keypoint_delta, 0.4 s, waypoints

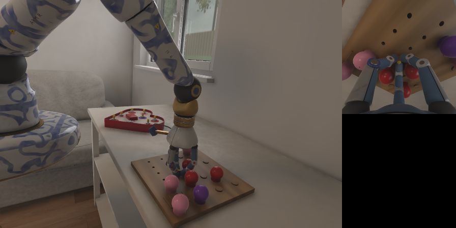R 51 320 504, 0 100 0, 67 0 74, 7, tips 0 -11 147, 10 5 147, -11 6 147. Camera 352, 2 27 96, 100 -8 0

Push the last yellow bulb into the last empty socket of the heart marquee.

R500494500505501505495501495t500509496i488493493m510494494
